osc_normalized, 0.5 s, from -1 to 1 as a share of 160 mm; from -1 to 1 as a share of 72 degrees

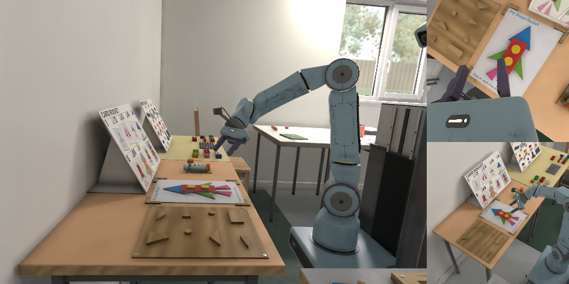R 493 -41 153, 58 50 -64, 66 -75 2, 55. Base. Camera 571 870 349, -7 -98 -19, -100 6 6

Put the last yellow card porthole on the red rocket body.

done
